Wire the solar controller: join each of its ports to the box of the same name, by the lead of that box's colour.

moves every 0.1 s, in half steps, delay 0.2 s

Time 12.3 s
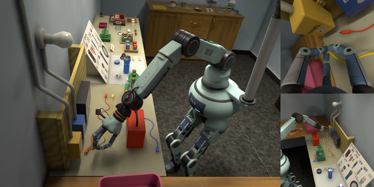C536 R469696416441569458560572534005t500493642i511504643m488504644e560600485

R495494495500536502500i475494484
R495494495499538504500
R497492495500536502500
R496494497498536502500
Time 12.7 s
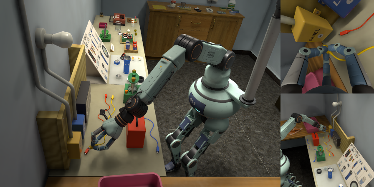C536 R468695415431569475567573517005t500493642i511504643m488504644e563603480

R498492498498532502500m528494480
R500496498500528502500t500502499i475494483
R500494498500522502500
R500498500500514502500m528495481
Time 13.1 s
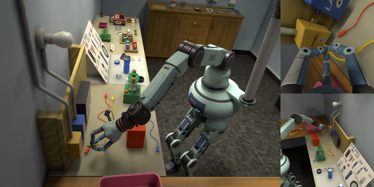C536 R467693415427568493568573498005t500493642i511504643m488504644e565609474

R500498502500508502500
hold
hold
hold
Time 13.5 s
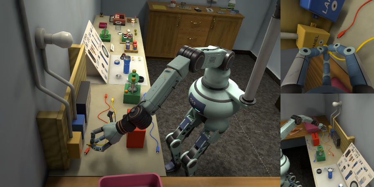C536 R467693415425567501566574489005t500493642i511504643m488504644e566612472

Rt500501500
hold
hold
Rm529495480
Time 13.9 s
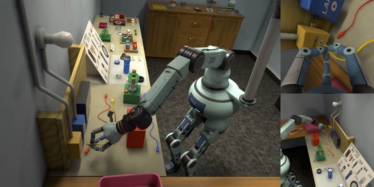C536 R467692415425566502566574489005t500493642i511504643m488504644e566613472

hold
R494502497498498502500
R481510493495496507500i475495484m528495481
R475514492494496509500
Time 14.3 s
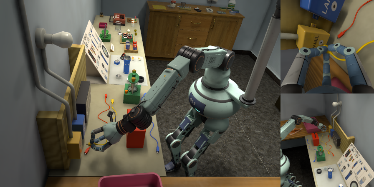C536 R467692415425566502566574489005t500492643i511504643m488504644e566613472

R481514493t500501500
R488510498m529495480
R492504501
R494504501
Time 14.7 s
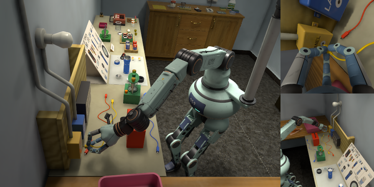C536 R463695413423563498563577488005t500492643i511504643m488504644e565617472

R494504499m528496481
R494502499t499500500
R492502499
R488502498i475496484
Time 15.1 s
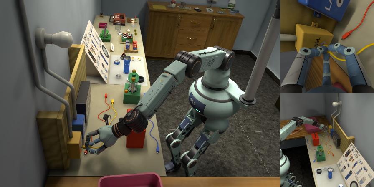C536 R462696413422563498563577488005t500493643i511504643m488504644e564619472

R484502499
R484502499
R484502499i475495485
R486502500
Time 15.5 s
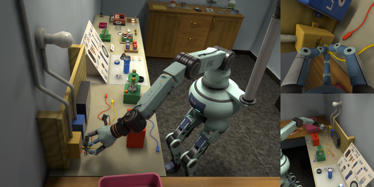C536 R460696413423563498563577488005t500493642i511505643m489505643e563621472

hold
hold
R500502502m526494482
R506502503t500499501
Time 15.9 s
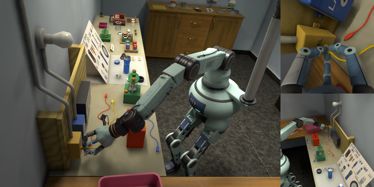C536 R459696413423563498563577488006t500493642i512505643m489506643e563623472

R506502501i473494483
Rm527494481
Ri473495483m528494481
hold
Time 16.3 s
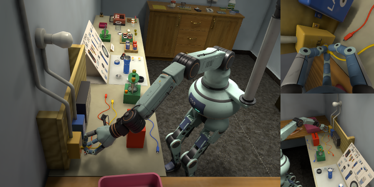C536 R459696413422563498563577488006t500492643i511504643m489505643e563621472

Ri481493489m520492487
Ri492499497m508499496
Rt500499500i501501500m499501500
Rt500497500i502503500m498503500
Rt500496500i503503500m497503500
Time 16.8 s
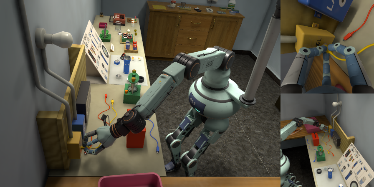C536 R460696413422563498563577488007t500491644i512503644m488504644e563621472

hold
Ri501501500m499501500
Rt500496501i500501501m500501501
Rt500494502i502502502m499502502
R500498500t500494502i502503502m498503502
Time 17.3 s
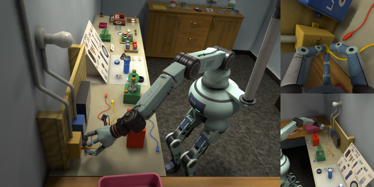C536 R460696413422563498563577488015t500487644i515506644m485507644e563621472

R502498500t500496502i502503502
R506496501t500497501i502502501m498502501
R508492499
R514486500502498498500i501501500
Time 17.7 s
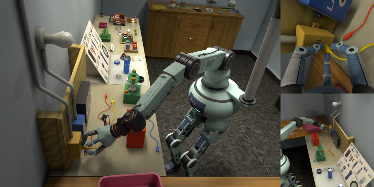C536 R460696413422563498563577488023t500480646i517509646m483509646e563621472

R520480503503494496500
R531470509503490492500
R537462518506484491500
R530468538508476489500
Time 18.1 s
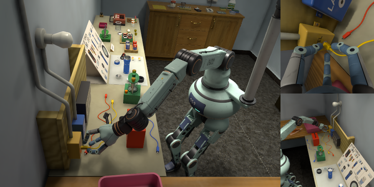C536 R463693413423564497564576490026t500479646i518510646m482510646e565615472

R517484554506472487500
R503502565506468487500
R492516574506466489500
R489526579504466490500
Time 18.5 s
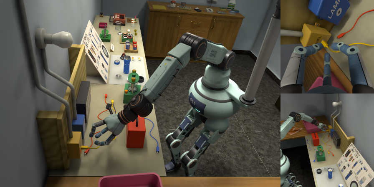C536 R469687420429570488570572505026t500479646i518510646m482510646e566598480

R489528577501466494500
R493524564500474498500
R497518544500484498500
R501516533500488498500
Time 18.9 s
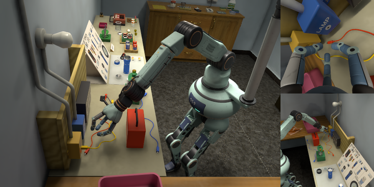C536 R468692436439574473570567526026t500479646i518510646m482510646e561591492

R501516531500488500500
R499514532502488502500
R498516538501486504500
R500524551499482506500
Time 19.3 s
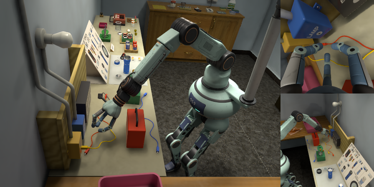C536 R467696444443575467567566533026t500479646i518510646m482510646e559590497

R502530561499480508500
R501526553499482506500
R502518535499488504500
R503510517500494502500
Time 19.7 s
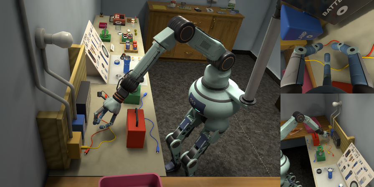C536 R467700454444573460560568542026t500479646i518510646m482510646e555591503

hold
hold
R493512491
R486524486
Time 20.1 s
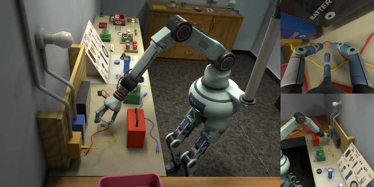C536 R467703459446572457556570545026t500479646i518510646m482510646e554591506

R483532483
R484534485
R489532490
R493530495
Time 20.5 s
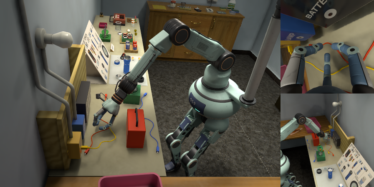C536 R465707456446572457556570545026t500479646i518510646m482510646e552596505

R496526497
R498518500t500501500
R500510500t500503499i496498499m504498499
R500506500t500503500i498499500m502499500
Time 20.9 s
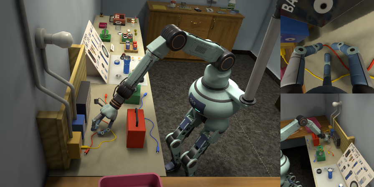C536 R463714455446572457556570545026t500479646i518510646m482510646e549602503

R500504500t500503499i496498499m504498499
Rt500507497i492496496m508495496
Rm508496496
Rt500507497i491495495m509495495
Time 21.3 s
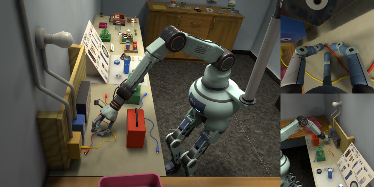C536 R463715455446572457556570545020t500482646i516508646m484508646e549603503

R500502500t500505498i493496497m506497497
Rt500494503i506504504m494504504
Rt500497502i502502502m498502502
Rt500495503i505503504m495503504
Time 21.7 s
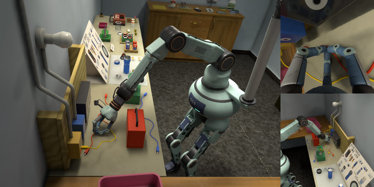C536 R463715455446572457556570545001t500490642i507504641m493503641e549604503

Rt500502499i498499499m502499499
Rt500507497i492495496m508495496
Rt500499501i501500501m499500501
Rt500500501i499500500m501500500
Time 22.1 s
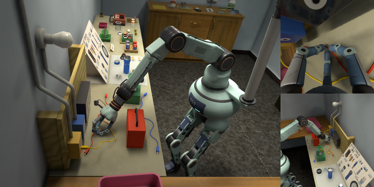C536 R463716455446572457556570545009t500486645i510506644m490506644e549604503

R500502500t500499503i502502504m498502504
R500504500i500500503
Rt500503501m500500502
Rt500502499i499499499m502499499
Rt500506497i493497496m507496496
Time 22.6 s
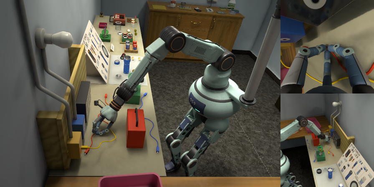C536 R463716455446572457556570545006t500488646i509505646m491505646e549604503

Rt500509496i489494494m511494494
Rt500509496i489494494m511494494
hold
Rt500499500i500501500m500501500
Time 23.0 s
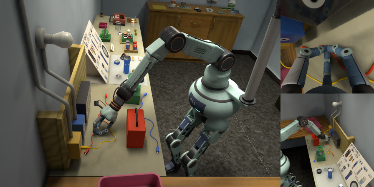C536 R463716455446572457556570545000t500491645i506503645m494503645e548604503

Rt500502499i496498498m504498498
Rt500502502i502502502m497502502
Rt500503501
Rt500504500
Rt500506499
Rt500506499i501501500
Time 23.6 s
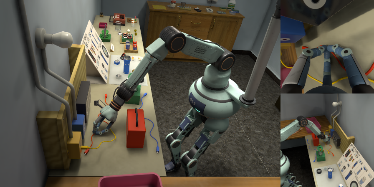C536 R463716455446572457556570545001t500492647i507504646m492504646e548604503

R503504507500502498500t500507499
R506504515t500505497i496498498m503498498
R509502528502504500500t500505497i495497498m505497498
R514502537502504500500t500509494i490494495m510495495
R517502545500506500500t500513493i486492492m514492492
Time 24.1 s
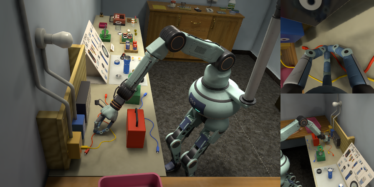C536 R464716457445572457557569544000t500494648i507505646m492504646e549603503

R518502552500508500500t500513493
R515500555500508500500i487492492
R513500555500510500500
R512500551500510498500t500513493
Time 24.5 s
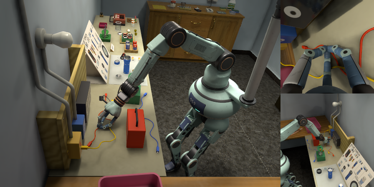C536 R467716467443572460559570541000t500495647i505504646m494504646e549599507

R507500540502508498500
R505500529502508500500
R503500519
R502500511500502500500t500508495i492494494m509494494
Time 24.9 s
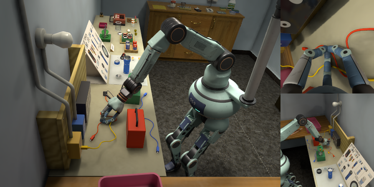C536 R470716477441572464562569538000t500495647i505504646m494504646e549596511

R499496504t500500498i499498498m502498498
R500492500t500491499i507503500m494503500
R500486498t500494500i505502501m495502501
R500476498t500490500i509505501m492505501
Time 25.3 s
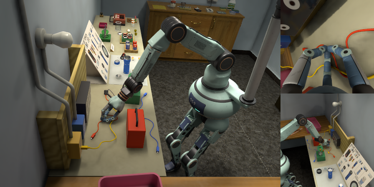C536 R470715479440572465562569537000t500493647i506504646m493504646e549595512

R500470500
R500480500
R500492500i502501500
hold
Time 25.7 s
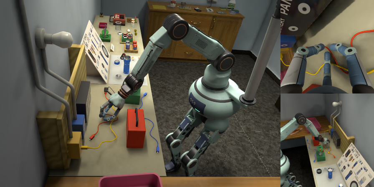C536 R470711479440572465562569537017t500483647i514508646m486508647e551592512

hold
hold
hold
hold
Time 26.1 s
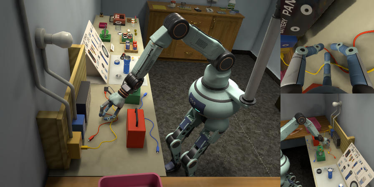C536 R470710479440572465562569537021t500482647i516509647m484509647e552591512

hold
R499500496t500499500i501500500m499501500
R495496479498496502500t500497500i503501500m497502500
R491490458495494503500
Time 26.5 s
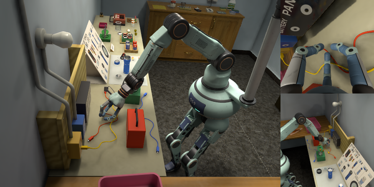C536 R470710479440572465562569537021t500482647i516509647m484509647e552591512

R485486435493490507500m498501500
R481486418490488509500
R486492414493488505500
R495498424500492502500
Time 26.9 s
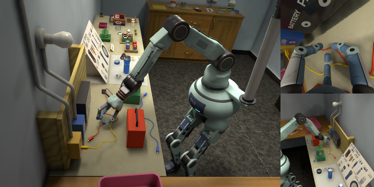C536 R467708468440568459557573537027t500479647i519510647m482511647e552593509

R500504441504496499500
R505508460507498497500
R506506479505500497500
hold
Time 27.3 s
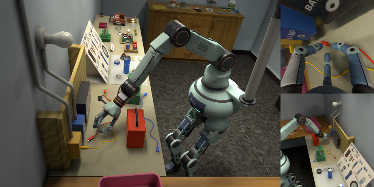C536 R466707454441568456555573540027t500479647i519510647m482511647e552596503

hold
hold
hold
R491502492
R480504485
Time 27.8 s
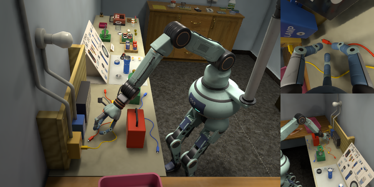C536 R467708451442570457556572541027t500479647i519510647m482511647e553597501

R475504482
R475506482
R478512484498498502500
R482518485
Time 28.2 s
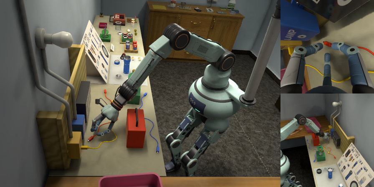C536 R464709449442570457556572541027t500479647i519510647m482511647e552600500

R486520489
R491520494
R494516497
R498512498
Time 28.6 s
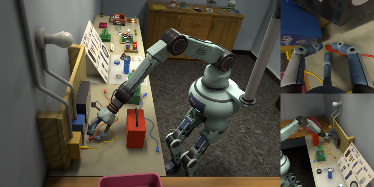C536 R460712446442569456555572541027t500479647i519510647m482511647e550606499

R500508500
R500506500t500501500i499500500m501499500
Rt500504499i495498498m505497498
R498506500t500508497i490496496m510495496
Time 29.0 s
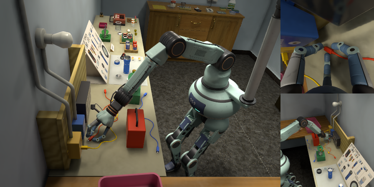C536 R459715445442569456555573541026t500479647i519510646m482510646e549608498

R498506500t500512494i485493492m515492492
R500504500t500512494i485492492m516492491
Ri486493493m515494492
Rt500504499i487495494m514496493
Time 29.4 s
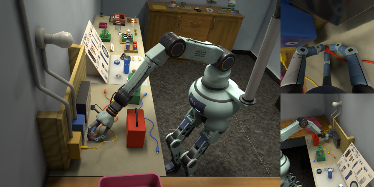C536 R459716445442569456555573541011t500487643i513506643m487505644e549609498

Rt500502500i487496494
R500502500t500503499i486496493m515496492
hold
hold
